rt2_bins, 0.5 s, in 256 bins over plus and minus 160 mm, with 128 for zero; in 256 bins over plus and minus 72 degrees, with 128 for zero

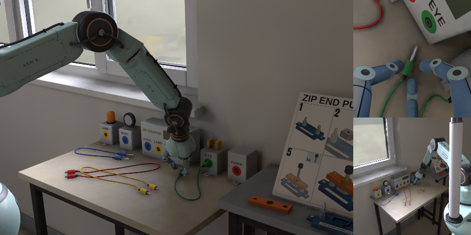R 624 -98 32, 34 30 -89, 58 -81 -6, 28, tips 0 -22 147, 19 11 146, -19 11 146. Base. Camera -389 -1087 653, 68 67 -30, 70 -72 -3

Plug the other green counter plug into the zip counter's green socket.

0 128 128 109 128 128 128 214 128 132 129 125 127 128 131 126 129 128 128 128
